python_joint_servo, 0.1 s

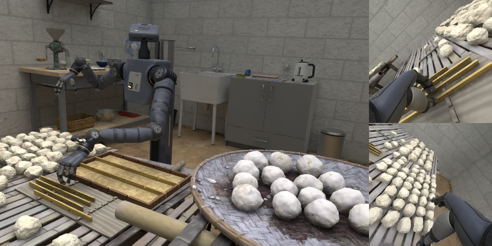R joints -8 65 33 139 68 -94 32, 382 -364 321, 0 0 -100, 100 0 0, 96, tips 15 -12 123, 21 106 124, 4 106 125, -13 107 122, -28 104 102. L joints 29 22 -23 74 0 -52 39, 685 307 57, 22 7 -97, -93 -27 -24, 12, tips 15 -33 125, 24 -60 125, 7 -60 125, -10 -40 66, -21 -39 60. Torso joints 473. Base. Camera 1132 1427 623, -70 -67 -25, -71 71 6
right.servo_j([-0.137, 1.132, 0.576, 2.427, 1.180, -1.641, 0.562])
right.gripper.move(0.096)
right.move_thumb(0.015, -0.012, 0.123)
right.move_index(0.021, 0.106, 0.124)
right.move_middle(0.004, 0.106, 0.125)
right.move_ring(-0.013, 0.107, 0.122)
right.move_little(-0.028, 0.104, 0.102)
left.servo_j([0.509, 0.392, -0.398, 1.291, 0.006, -0.914, 0.684])
left.gripper.move(0.012)
left.move_thumb(0.015, -0.033, 0.125)
left.move_index(0.024, -0.060, 0.125)
left.move_middle(0.007, -0.060, 0.125)
left.move_ring(-0.010, -0.040, 0.066)
left.move_little(-0.021, -0.039, 0.060)
torso.move(0.473)
base.move(0.000, 0.000, 0.000)

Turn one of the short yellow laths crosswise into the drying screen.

left.servo_j([0.502, 0.391, -0.396, 1.287, 0.001, -0.900, 0.689])
